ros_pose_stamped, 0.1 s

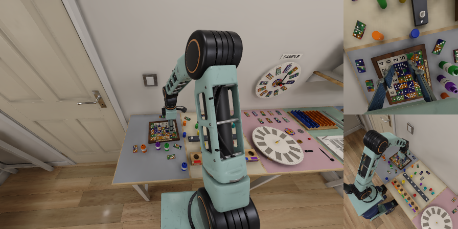R 495 112 888, -1 0 -100, -100 -7 1, 48. Base. Head -3 45. Camera 1 131 1500, 71 -4 -71, -5 -100 0
pose: {position: {x: 0.4948, y: 0.1117, z: 0.8880}, orientation: {x: 0.732, y: -0.682, z: -0.003, w: 0.004}}
gripper: {position: 0.0476}
base: {forward: 0.0000, left: 0.0000, turn_left: 0.000}
head: {pan: -0.053, tilt: 0.785}

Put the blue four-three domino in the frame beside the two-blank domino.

pose: {position: {x: 0.4949, y: 0.1117, z: 0.8882}, orientation: {x: 0.732, y: -0.682, z: -0.003, w: 0.004}}
gripper: {position: 0.0125}
